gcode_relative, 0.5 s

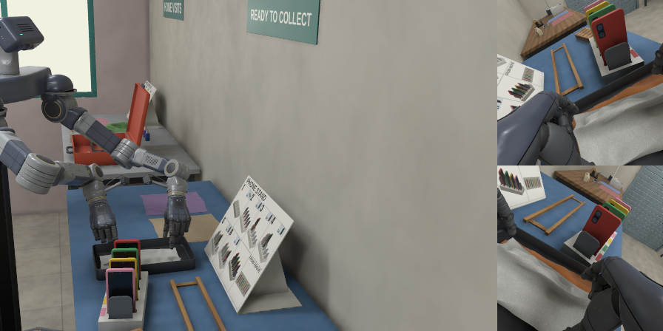R 453 -141 72, 20 7 -98, 53 -84 5, 58, tips 15 -3 125, 15 97 126, 6 43 75, -10 41 66, -21 39 60. L 603 -58 72, -15 -14 -98, -53 85 -4, 61, tips 15 5 124, 15 -98 125, 6 -44 74, -10 -40 66, -22 -39 59. Base. Camera 1176 -1644 820, -19 94 -28, 98 21 4

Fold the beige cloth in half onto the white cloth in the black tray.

T1 G91 G1 X10.1 Y25.9 Z29.1 A0.0 B1.2 C14.4 S55.0
T1 M100 (thumb) -0.1 2.0 0.0
T1 M100 (index) -0.1 -3.4 0.5
T1 M100 (middle) 0.1 1.3 0.2
T2 G91 G1 X-17.2 Y64.2 Z30.0 A0.5 B-0.5 C13.5 S55.9
T2 M100 (thumb) -0.1 -4.0 0.5
T2 M100 (index) -0.1 2.5 0.1
